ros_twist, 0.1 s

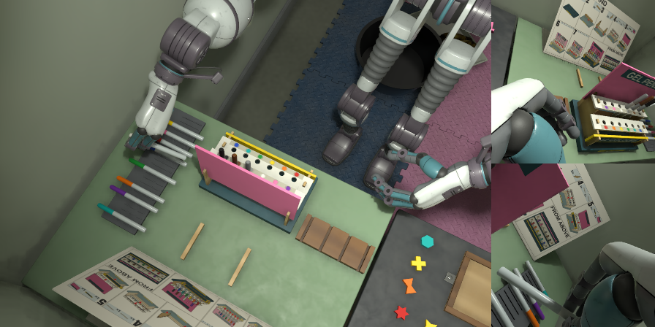R 693 -423 154, 37 -37 -85, 90 37 24, 6, tips 21 43 153, 29 68 155, 6 70 155. L 441 86 163, -13 -88 -47, -95 -3 31, 40, tips 21 -28 153, 30 -88 155, 6 -88 154. Camera 927 47 1147, -30 -22 -93, -57 82 -1

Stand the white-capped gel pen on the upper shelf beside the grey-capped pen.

right_twist: {linear: {x: -0.097, y: 0.123, z: 0.118}, angular: {x: -0.53, y: -0.42, z: 0.22}}
right_gripper: {position: 0.000}
right_thumb: {thumb_x: 0.000, thumb_y: 0.000, thumb_z: 0.000}
right_index: {index_x: 0.000, index_y: 0.000, index_z: 0.000}
right_middle: {middle_x: 0.000, middle_y: 0.000, middle_z: 0.000}
left_twist: {linear: {x: 0.000, y: 0.000, z: 0.000}, angular: {x: 0.00, y: 0.00, z: 0.00}}
left_gripper: {position: 0.040}
left_thumb: {thumb_x: 0.000, thumb_y: 0.000, thumb_z: 0.000}
left_index: {index_x: 0.000, index_y: 0.000, index_z: 0.000}
left_middle: {middle_x: 0.000, middle_y: 0.000, middle_z: 0.000}
